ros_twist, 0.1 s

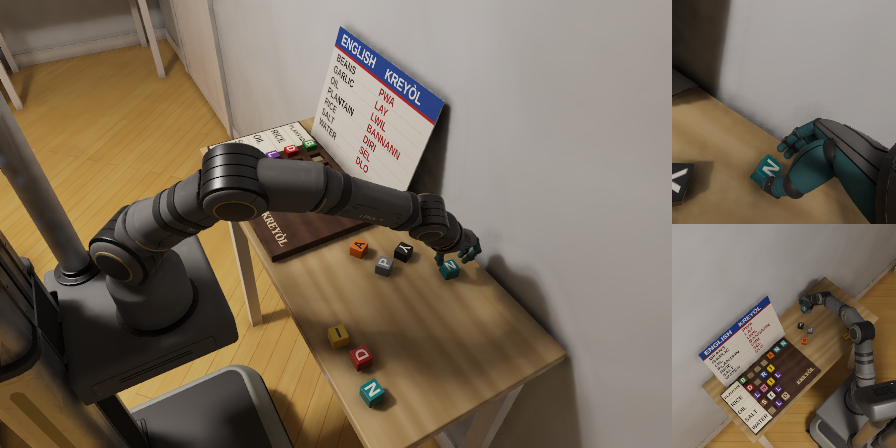R 603 -180 47, 2 16 -99, 99 -15 0, 37, tips 13 15 105, 18 64 106, 3 64 106. Base. Camera 101 -632 755, 34 64 -69, 88 -47 0

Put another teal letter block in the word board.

twist: {linear: {x: -0.002, y: -0.001, z: -0.005}, angular: {x: 0.00, y: 0.00, z: 0.00}}
gripper: {position: 0.037}
thumb: {thumb_x: 0.000, thumb_y: 0.000, thumb_z: 0.000}
index: {index_x: 0.000, index_y: 0.000, index_z: 0.000}
middle: {middle_x: 0.000, middle_y: 0.000, middle_z: 0.000}
cmd_vel: {linear: {x: 0.000, y: 0.000}, angular: {z: 0.00}}
